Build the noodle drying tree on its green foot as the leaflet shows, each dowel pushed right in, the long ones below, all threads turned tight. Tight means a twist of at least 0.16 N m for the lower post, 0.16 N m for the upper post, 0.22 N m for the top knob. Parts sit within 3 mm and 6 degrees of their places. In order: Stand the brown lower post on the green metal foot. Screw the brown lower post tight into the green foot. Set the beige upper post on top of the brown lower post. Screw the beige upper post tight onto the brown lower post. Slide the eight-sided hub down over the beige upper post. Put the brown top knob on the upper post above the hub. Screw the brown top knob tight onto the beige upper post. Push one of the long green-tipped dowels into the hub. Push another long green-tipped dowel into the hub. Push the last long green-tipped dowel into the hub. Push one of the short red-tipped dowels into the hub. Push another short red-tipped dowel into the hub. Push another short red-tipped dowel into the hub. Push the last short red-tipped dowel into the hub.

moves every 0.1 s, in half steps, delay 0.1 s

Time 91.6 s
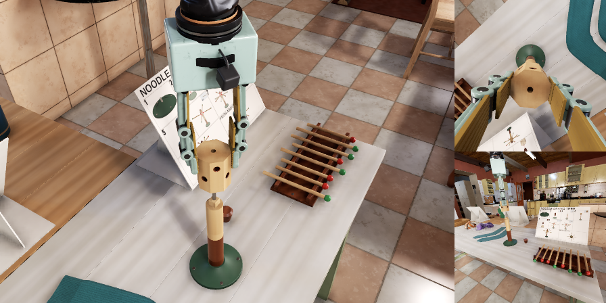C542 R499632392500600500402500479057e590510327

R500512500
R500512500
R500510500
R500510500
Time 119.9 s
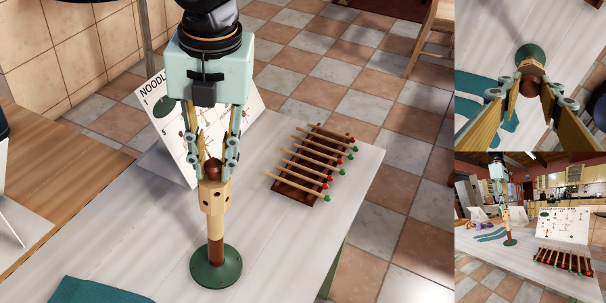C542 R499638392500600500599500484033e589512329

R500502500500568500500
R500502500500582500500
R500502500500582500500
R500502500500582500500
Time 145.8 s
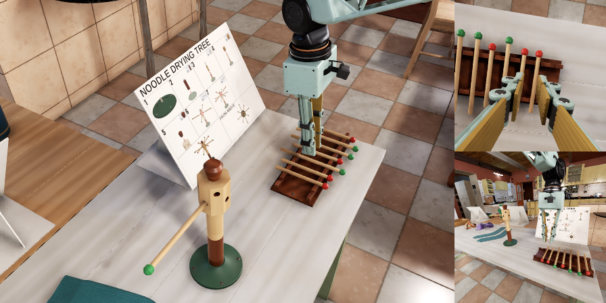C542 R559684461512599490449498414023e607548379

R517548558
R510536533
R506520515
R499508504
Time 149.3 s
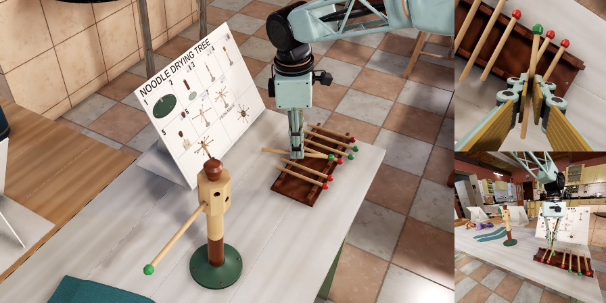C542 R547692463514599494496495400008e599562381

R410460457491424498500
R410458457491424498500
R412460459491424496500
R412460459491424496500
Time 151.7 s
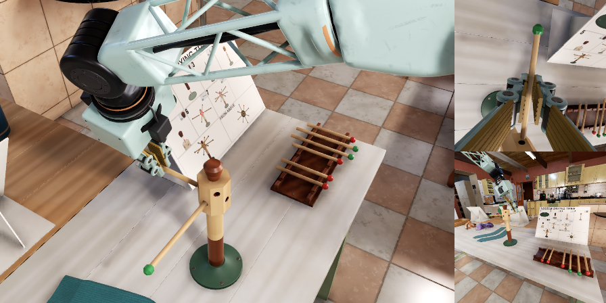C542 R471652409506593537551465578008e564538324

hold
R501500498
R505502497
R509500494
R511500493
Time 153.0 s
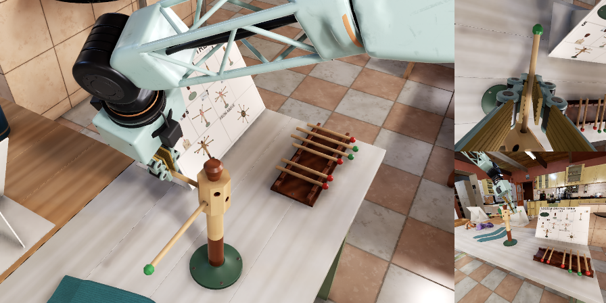C542 R475653406507593537551465578008e567532323

R510500491
R509500494
R507500494
R507502496498500499500
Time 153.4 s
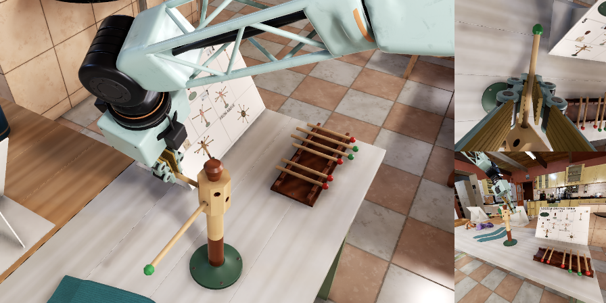C542 R477652405506593538551465578008e569530322

R500500500
hold
hold
hold
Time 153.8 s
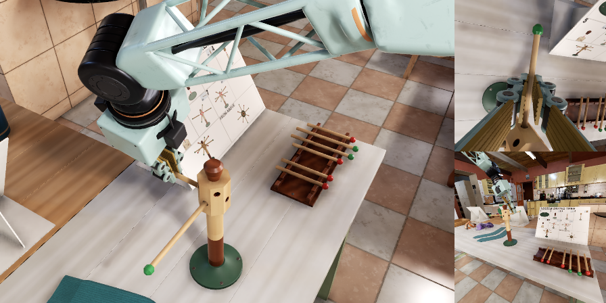C542 R477653405506593537551466579008e568530322

hold
hold
R502500500500500500518
hold
hold
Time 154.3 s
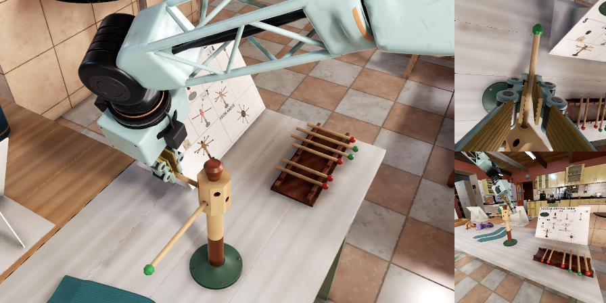C542 R477652405506593537551466579008e569530322

hold
hold
hold
R500496500500502500500
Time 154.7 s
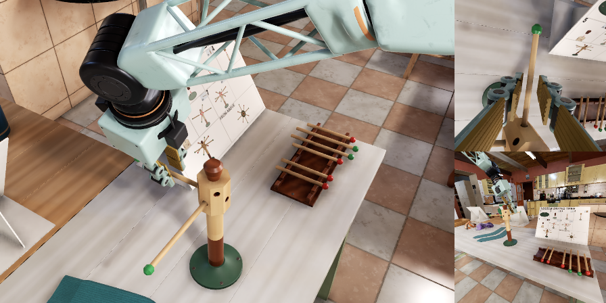C542 R477652405506593537551466579026e569530322

R504486499500504500500
R513472505498514500500
R528458516496528501500
R545454535494544501500
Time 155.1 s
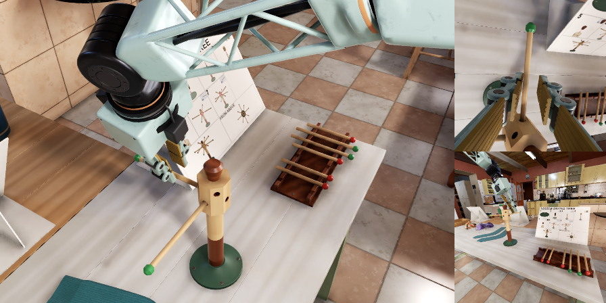C542 R479648406508593536557466575026e569529322

R563458551492558502500
R576476563490568502500
R582498569490576502500
R584522571493578504497
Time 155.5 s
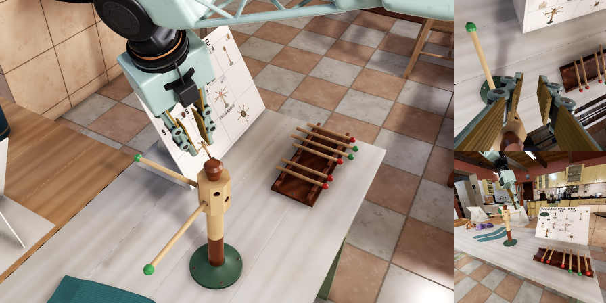C542 R492641416518595525584472546026e573531331

R584542571493578506500
R586552570493578506500
R583554573496578507500
R582554571497576507500
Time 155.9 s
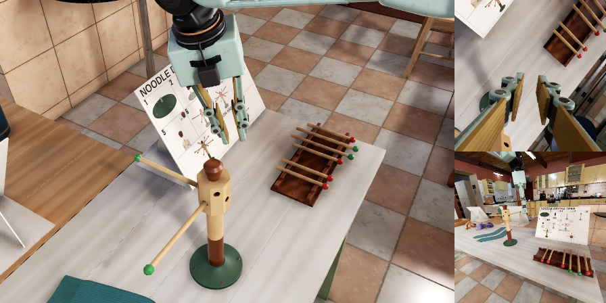C542 R510650431523597508597477493023e578541348

R584550571498576509500
R585554573500574510500
R584554571502574510500
R580552570504576509500
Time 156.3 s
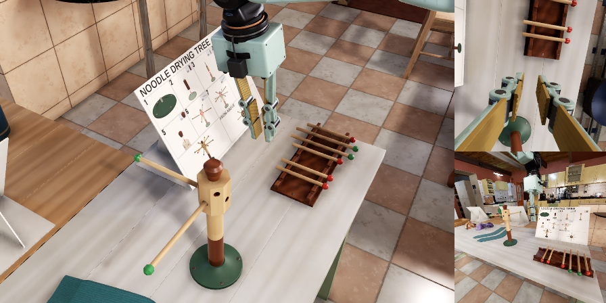C542 R528661446517598495580483442023e588547364

R580554572504576509500
R582552571506576509500
R582550571508576508500
R580550570510576506500
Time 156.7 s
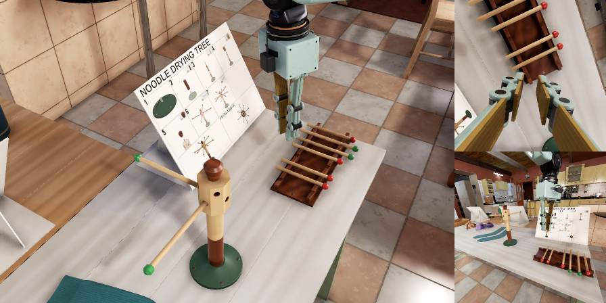C542 R545672461508599491537489408023e601550376

R582550571510576506500
R580552570511574504500
R580552570511572502500
R569552560510564500500
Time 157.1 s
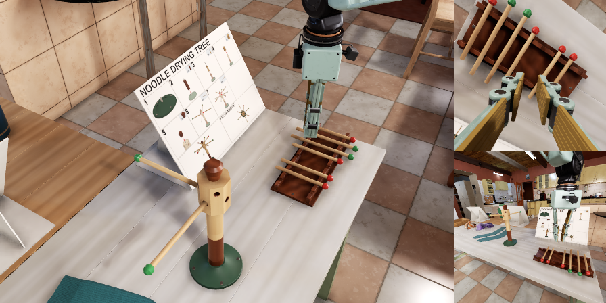C542 R562683476501600494483494402023e614552385

R557548551510552500500
R539538534508536500500
R521526518506520499500
R508516508506508499500
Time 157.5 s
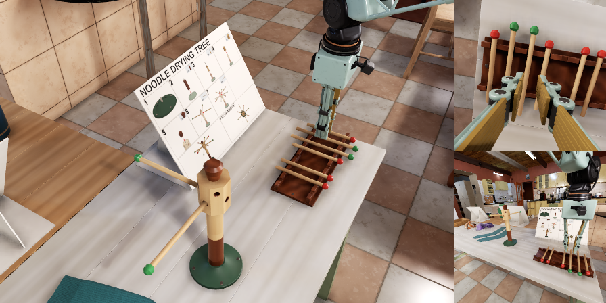C542 R573693485499600498449498414023e621557392

hold
hold
hold
hold
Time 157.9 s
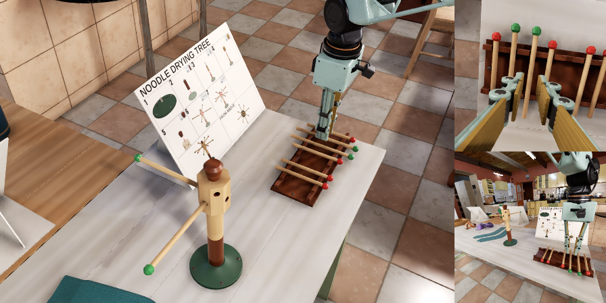C542 R573694486499600500448500414023e621556391

R500508500
R500520500
R500534500
R500544500
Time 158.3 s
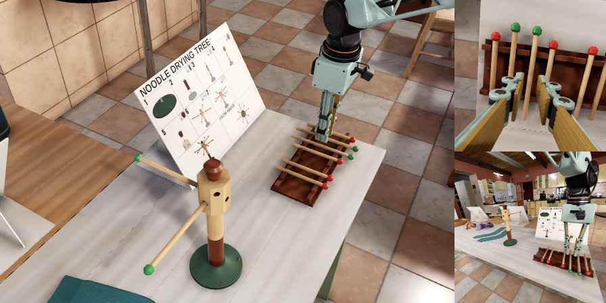C542 R573698486500600500448500414023e621558392

R500544500
R498538500
R500524500
R500516500
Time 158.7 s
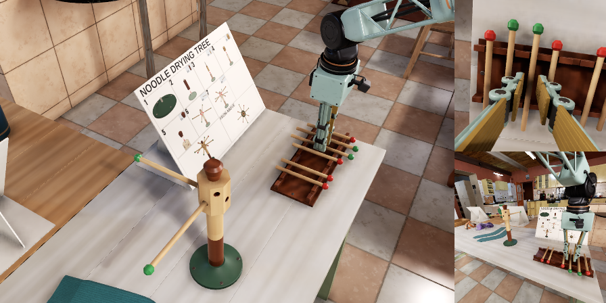C542 R573705486500600500448500414023e620562394

hold
hold
hold
R500500500500500500477
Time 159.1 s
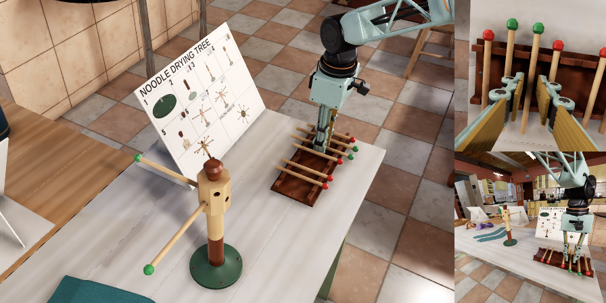C542 R573706486499600500448500414023e620563394

hold
hold
hold
hold
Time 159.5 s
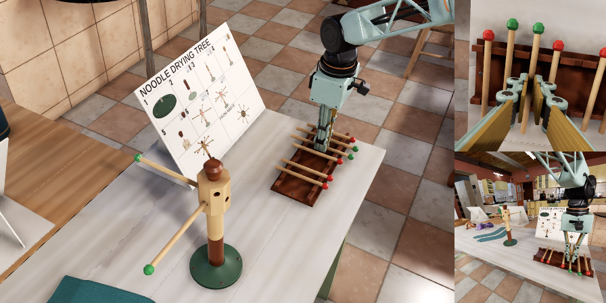C542 R573706486499600500448500414008e620563394

hold
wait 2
R499490496
R496476491
R490460474
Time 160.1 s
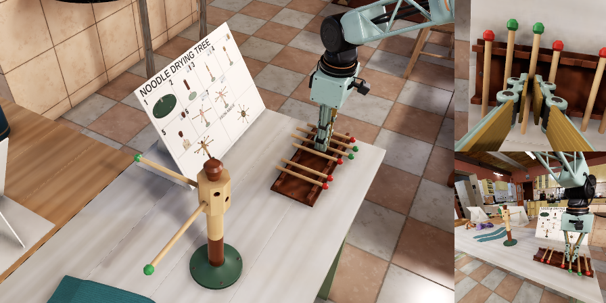C542 R573705485499600500448500414008e620563394

R483450455
R474442432
R466438414498502499500
R463440402
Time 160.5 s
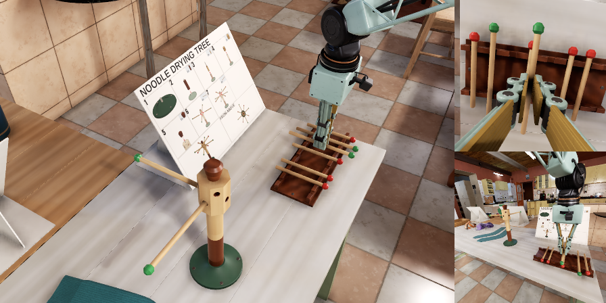C542 R569694474499600502448501414008e619549387

R462440398
R460442396
R459444394
R460444396
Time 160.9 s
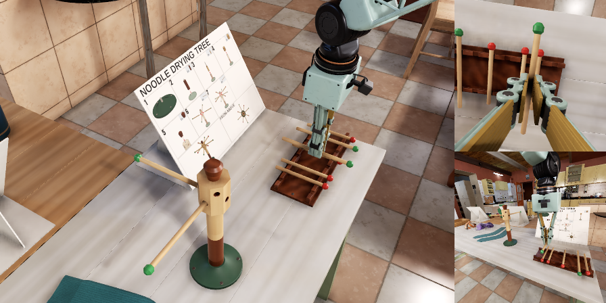C542 R560682453499600502448501415008e615531372

R460444396496502499500
R459448394
R459452393
R456456391
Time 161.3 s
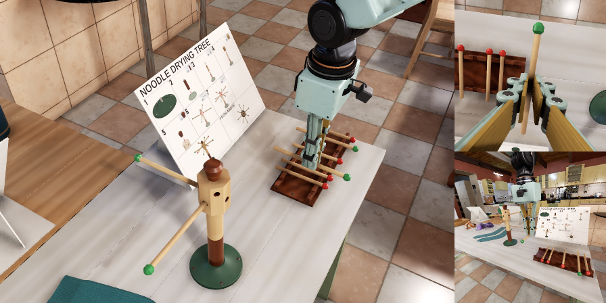C542 R551670428499600503447502415008e611513353

R456460389
R456462389
R458464389494502499500
R457464387
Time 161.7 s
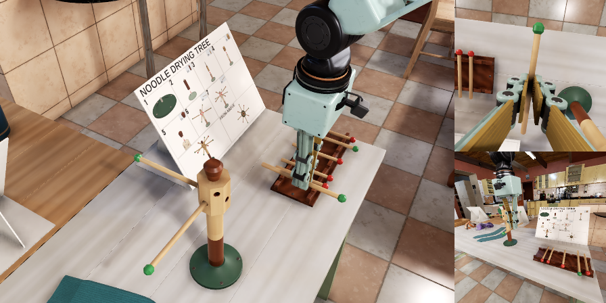C542 R543662408499600502447502415008e609505341

R456466389
R455466393496500499500
R457470401
R459476421
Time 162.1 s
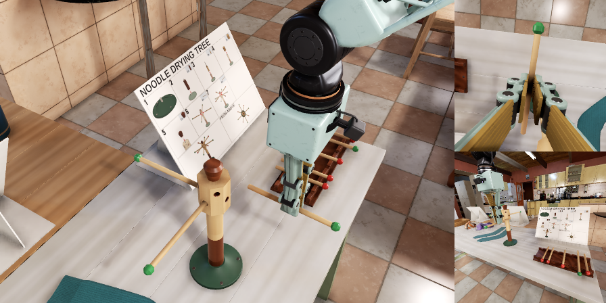C542 R533654382499600502446501416008e606496323

R467484444
R474494469
R483498488
hold
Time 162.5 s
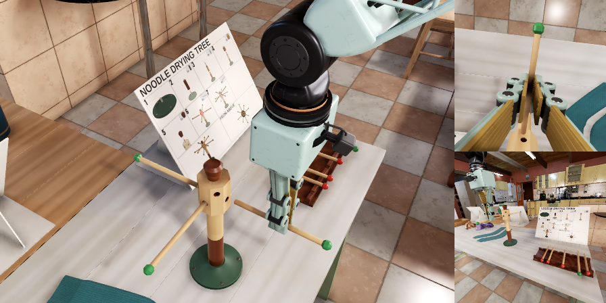C542 R528652374500600501446501416008e604495319

R496500501
hold
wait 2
R498500500
R497500503
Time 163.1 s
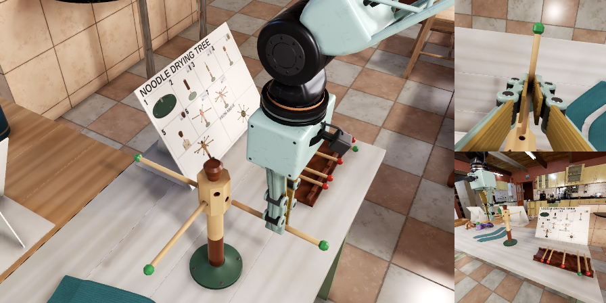C542 R527652374499600500446500416008e603495319

R493500506
R491502506
R489502507
R489502507
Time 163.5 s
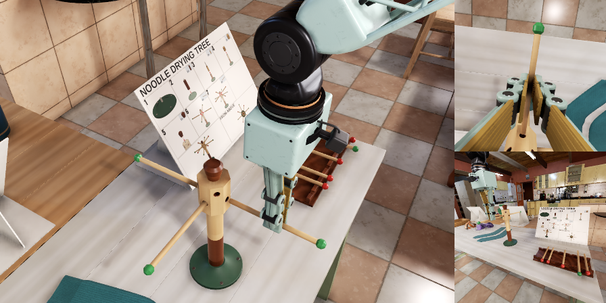C542 R526652375500600500446500416008e602496320

R491500506
R491498506
R489498507
R487500507
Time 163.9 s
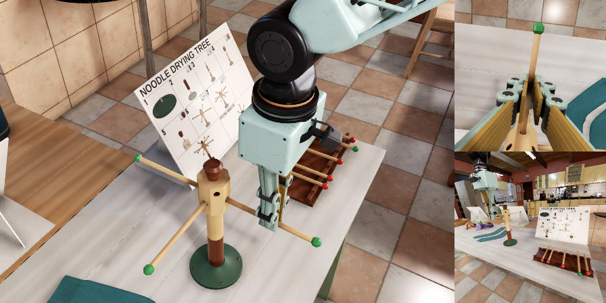C542 R524652376499600500446500416008e601497321

R489500507
R491500506
R491500506
R489500507
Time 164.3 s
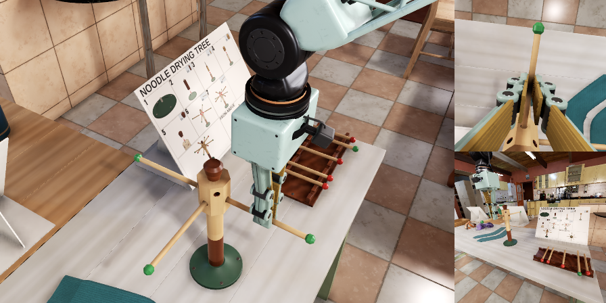C542 R522652378500600500446500416008e600499322

R489500507
R491500506
R500500500
hold
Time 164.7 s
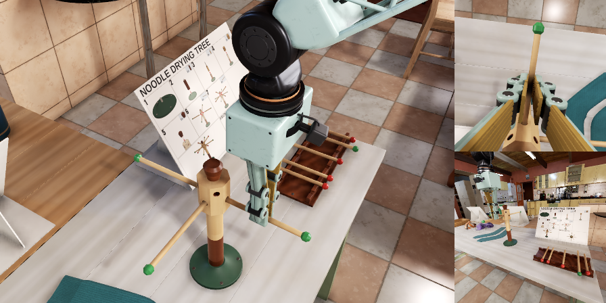C542 R520652379500600499446500416008e598500323

hold
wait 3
R500500500500500500518
hold
hold
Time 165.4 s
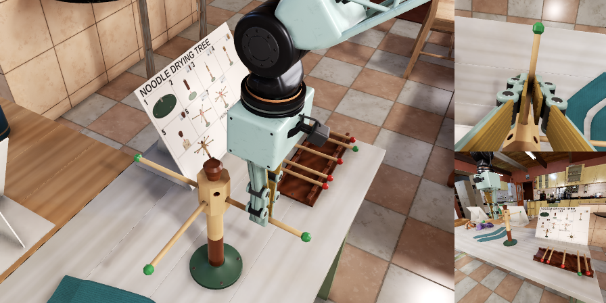C542 R520652379499600500446500416008e599500322

hold
hold
R501494504
R504484507
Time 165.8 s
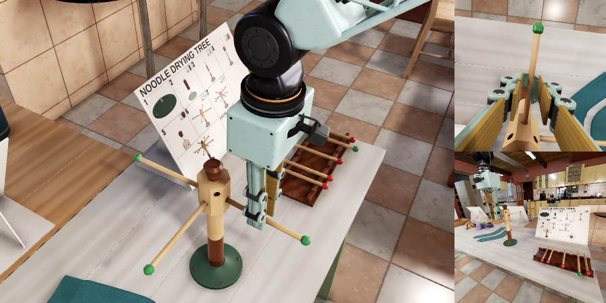C542 R520652379499600500446500416026e599500322

R512472524
R522466544
R535470570
R545480588
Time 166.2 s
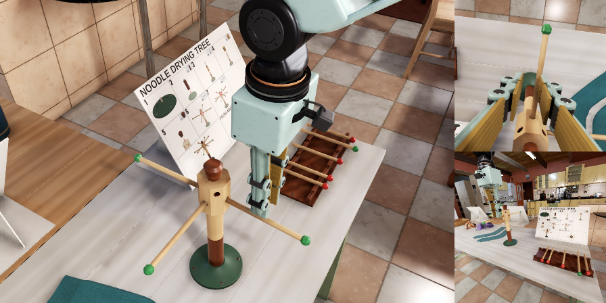C542 R523647384499600500446500416026e602498323

R552500601
R553520607502500500497
R554538609502498500500
R554548609
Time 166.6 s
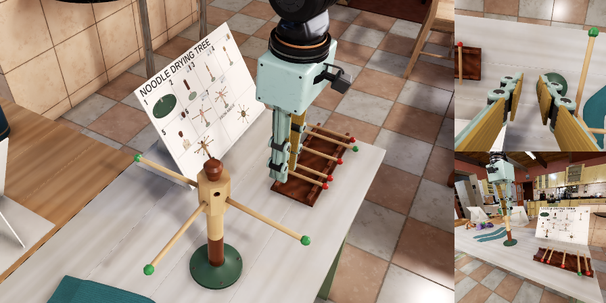C542 R533646404499600499446499416026e607501335

R554552609
R553554607
R553554607
R553554607
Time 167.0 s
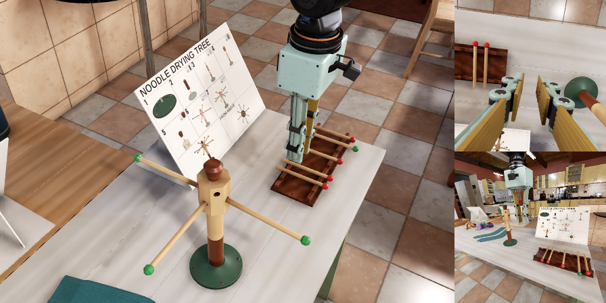C542 R544656426499600498447498415023e610511350

R551554607504498499500
R553554607
R553556607
R553554607
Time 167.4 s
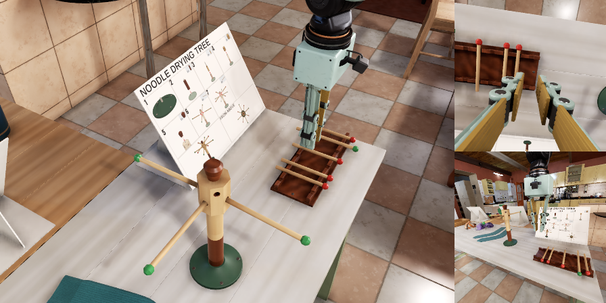C542 R557669452500600498448498415023e615528370

R551554607
R551556607
R551556605506498501500
R551556605
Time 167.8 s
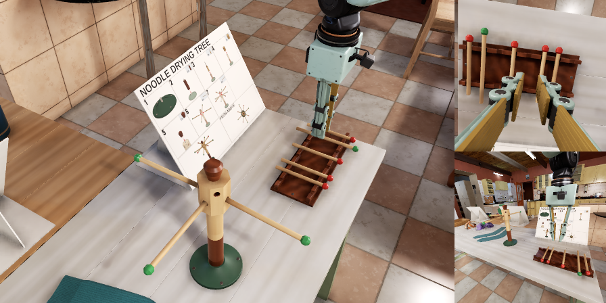C542 R567679471500600498448498415023e618540382

R546554592
R536550574
R521540548
R511530528
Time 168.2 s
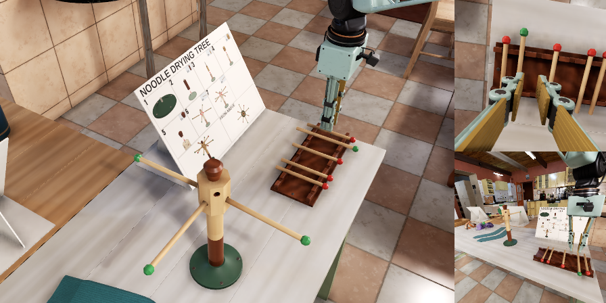C542 R576689490500600498448498414023e624558394

R503518514
hold
R500502500502500500500
hold
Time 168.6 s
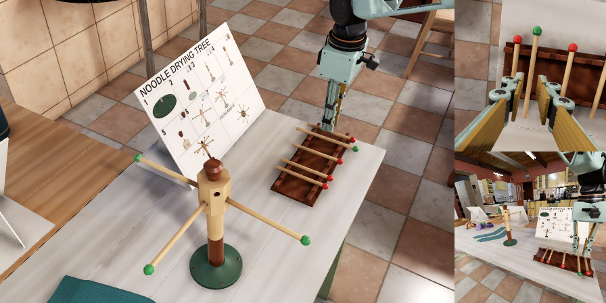C542 R578694494500600499448499414023e624563396

hold
R498502499
R498508499
R500520500
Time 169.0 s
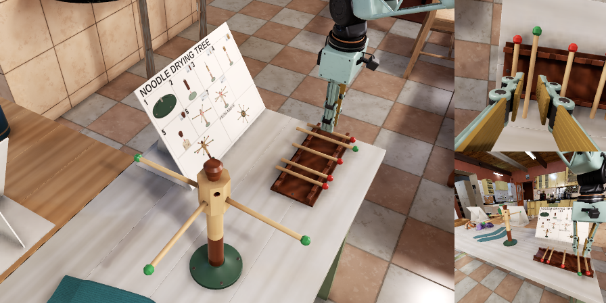C542 R578694494500600500448500414023e624563396

R500534500
R500544500
R498542500
R500536500
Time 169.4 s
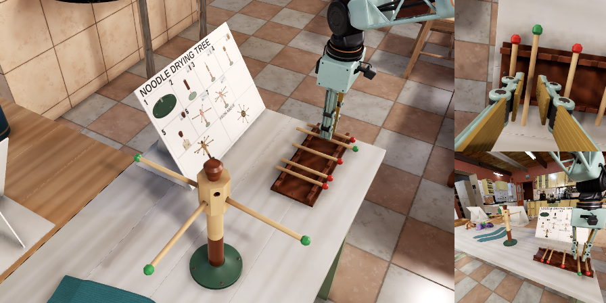C542 R578701494500600499448499414023e623566397

R500526500
R500516500
hold
hold
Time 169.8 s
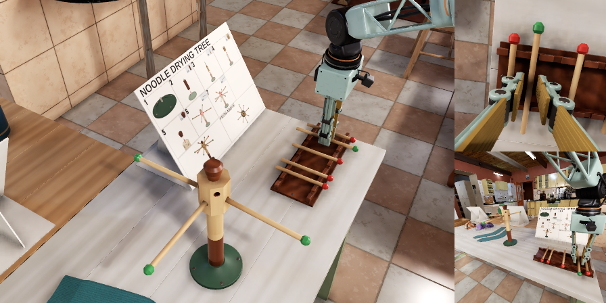C542 R578706494500600500448500414023e623570398

R500500500500500500477
R500500500
hold
hold
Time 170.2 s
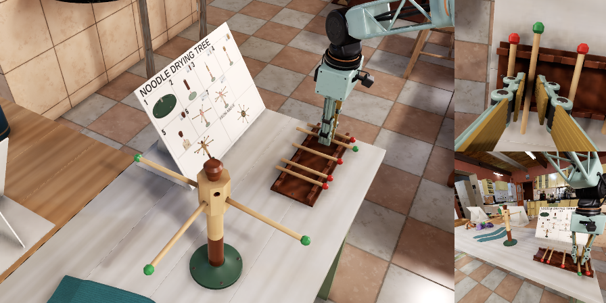C542 R578706494500600500448500414013e623570398

hold
hold
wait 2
R498488499
R494476493500496500500
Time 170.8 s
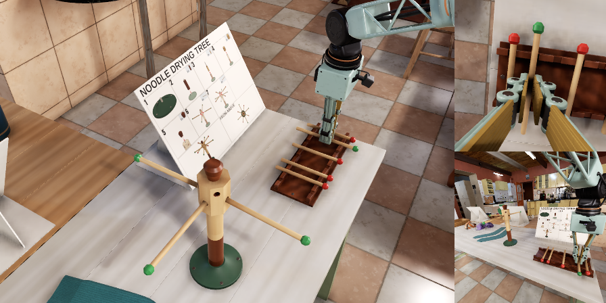C542 R578706494500600500448500414008e623570398

R483460479500486500500
R469452464500478500500
R454442443500466498500
R441436430500458498500
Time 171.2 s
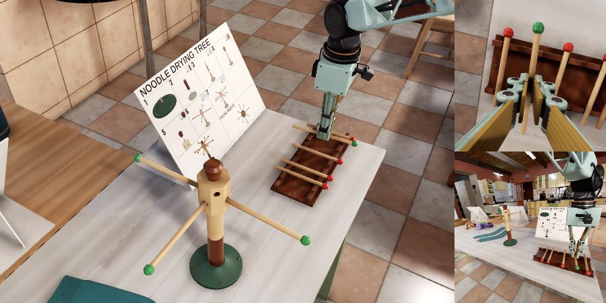C542 R573698489499600501459500409008e622562394

R434438421500452498500
R431442415498448499500
R429442414496448499500
R429442414496448499500
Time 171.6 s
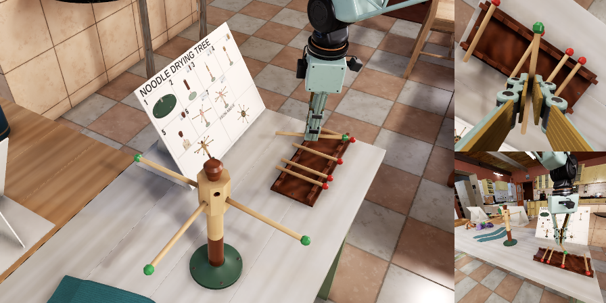C542 R559685472500600502494502400008e615546383

R429442414496448499500
R429442414496448499500
R427442414496446499500
R429442414496446499500
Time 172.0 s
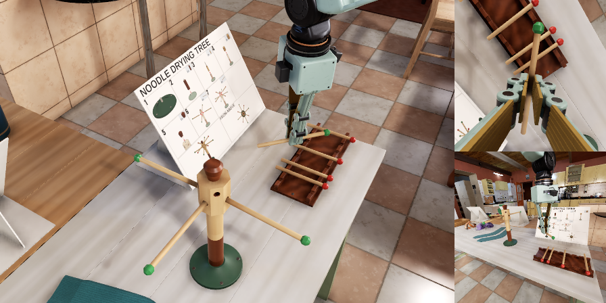C542 R544672454500600502532502405008e608534370

R427442416496448499500
R429442416496448501500
R429446416498450500500
R434450419498454500500
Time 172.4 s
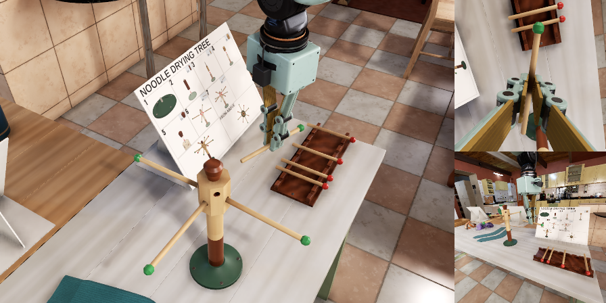C542 R530660436500600501565501424008e601525357

R441460430498462499500
R454472445496470499500
R471486464496482501500
R482494477496492501500
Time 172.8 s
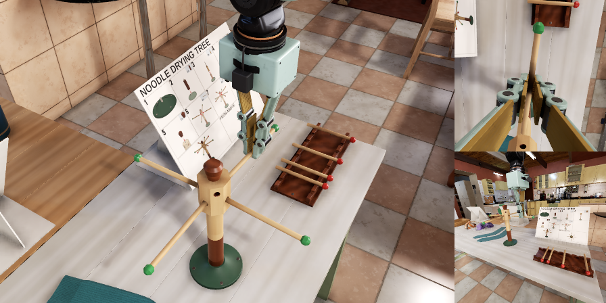C542 R518653422501600501583500444008e596520347

hold
R498500499498498500500
hold
R500500500500500502500
